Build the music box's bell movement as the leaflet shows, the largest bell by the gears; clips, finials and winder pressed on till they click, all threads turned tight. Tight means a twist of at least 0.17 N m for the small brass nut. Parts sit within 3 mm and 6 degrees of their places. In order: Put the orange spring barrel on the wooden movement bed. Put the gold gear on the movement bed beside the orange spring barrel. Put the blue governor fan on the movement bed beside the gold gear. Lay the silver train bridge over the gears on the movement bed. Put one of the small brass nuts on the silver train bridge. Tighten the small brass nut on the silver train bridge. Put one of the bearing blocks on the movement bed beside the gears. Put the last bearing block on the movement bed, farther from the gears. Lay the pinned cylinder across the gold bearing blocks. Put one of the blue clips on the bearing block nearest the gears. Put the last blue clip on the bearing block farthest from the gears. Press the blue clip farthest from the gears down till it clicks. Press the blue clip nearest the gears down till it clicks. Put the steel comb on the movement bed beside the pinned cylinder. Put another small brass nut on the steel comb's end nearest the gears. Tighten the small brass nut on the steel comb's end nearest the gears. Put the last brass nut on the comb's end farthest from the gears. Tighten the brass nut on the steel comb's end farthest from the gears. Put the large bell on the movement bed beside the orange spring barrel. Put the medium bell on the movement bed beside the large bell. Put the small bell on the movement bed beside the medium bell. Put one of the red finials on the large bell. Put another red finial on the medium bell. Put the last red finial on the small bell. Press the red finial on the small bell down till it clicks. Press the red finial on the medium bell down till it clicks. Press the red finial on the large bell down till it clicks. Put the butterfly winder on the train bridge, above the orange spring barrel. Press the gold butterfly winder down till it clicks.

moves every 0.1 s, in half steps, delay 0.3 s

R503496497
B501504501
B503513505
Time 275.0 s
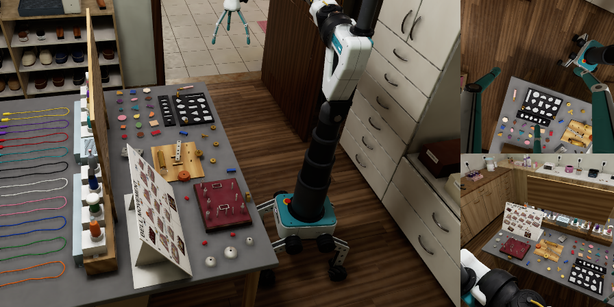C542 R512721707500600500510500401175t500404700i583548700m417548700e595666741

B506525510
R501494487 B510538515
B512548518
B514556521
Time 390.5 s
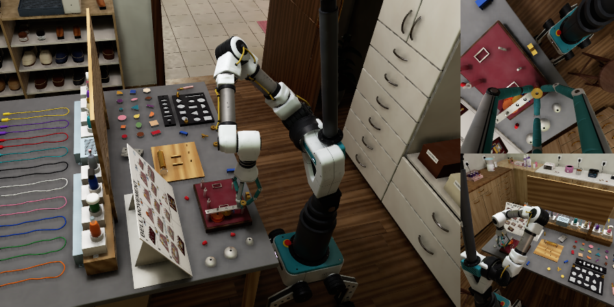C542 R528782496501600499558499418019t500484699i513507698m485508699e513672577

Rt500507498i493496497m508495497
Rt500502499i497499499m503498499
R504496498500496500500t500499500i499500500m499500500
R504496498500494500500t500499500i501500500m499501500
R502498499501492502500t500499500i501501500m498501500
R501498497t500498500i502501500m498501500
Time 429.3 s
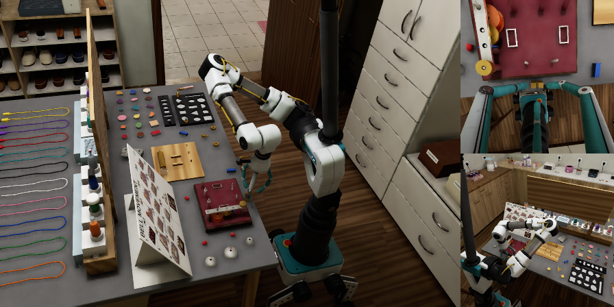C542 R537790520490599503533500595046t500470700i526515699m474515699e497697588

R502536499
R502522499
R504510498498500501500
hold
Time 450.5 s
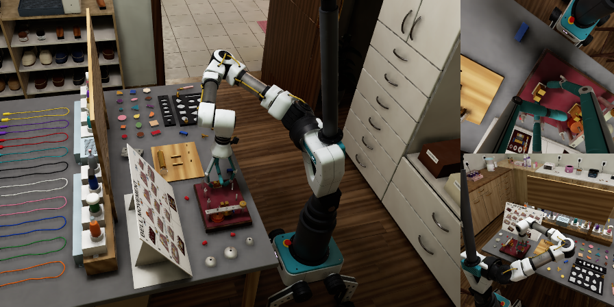C542 R503789530494599491530493405063t500553654i528515700m474514700e504711624

hold
hold
hold
hold
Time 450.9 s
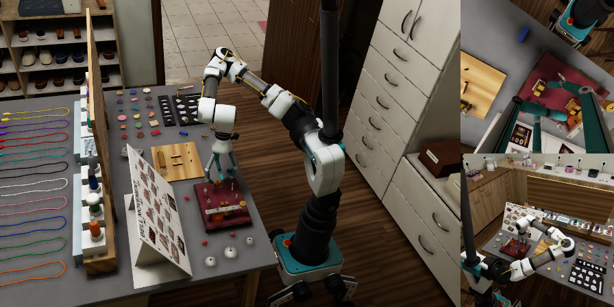C542 R503784530494599491530493405063t500553654i528515700m474514700e505708625

R495500509503486501500t500442541i491496500m507497500
R488500523504470500500t500425545i496499500m502500500
R476502541507448501500t500430533i502502500m496503500
R467504555508432503500t500461508i508504500m492505500
R455506563508420503500
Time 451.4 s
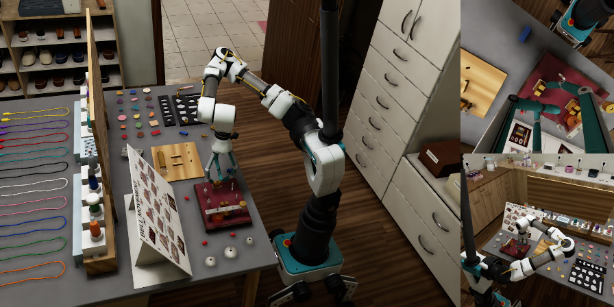C542 R503784531494599491534494406038t500524681i524513700m478513700e505708625

R444506567510416502500e526536550
R426506566510414502500e525528544
R408504565510416502500
R393504561507420501500
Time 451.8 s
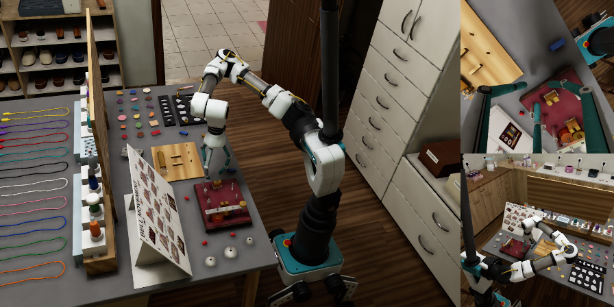C542 R496786540496600493568498427054t500467699i530517700m471517700e508714632

R383506556507424501500
R377504553506430499500
R375502549505434502500
R380502545505438502500
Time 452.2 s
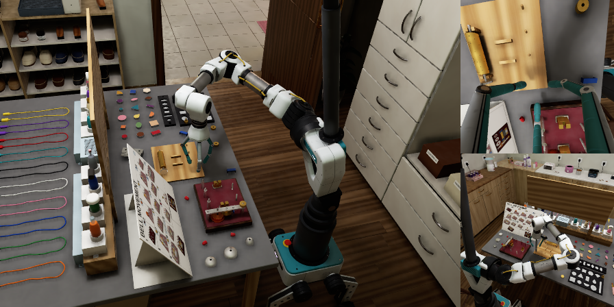C542 R482786550498600496593501463055t500466699i530517700m471517700e511718637

R387502542504442500500e477502473
R407502533504452500500
R432500525503466501500
R464498513502480504500
